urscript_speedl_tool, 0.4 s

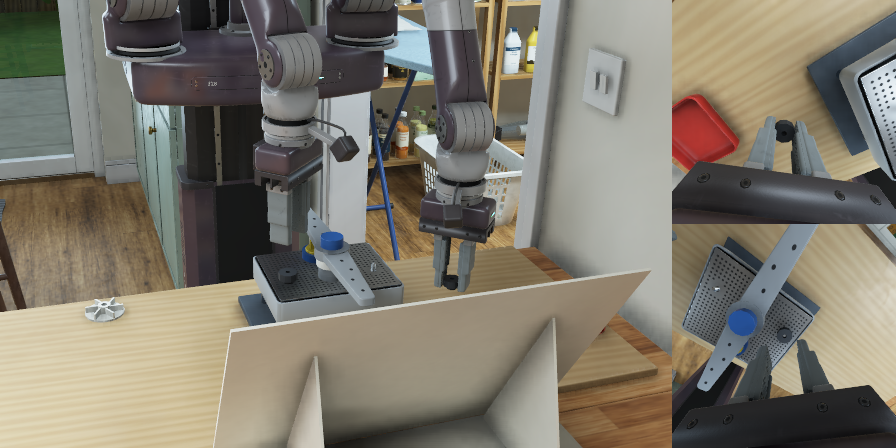R -53 463 1035, -1 100 0, -44 0 -90, 34. L 176 558 1083, 0 100 -1, -92 0 40, 23. Base. Camera 1519, 1 40 92, 100 -2 0

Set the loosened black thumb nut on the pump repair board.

speedl(in_tool([-0.001, 0.000, 0.000, 0.00, -0.01, 0.00]), a=5) # right
rq_move(163) # right
speedl(in_tool([-0.002, -0.001, 0.003, -0.01, 0.00, 0.00]), a=5) # left
rq_move(255) # left
set_base([0.000, 0.000, 0.000])
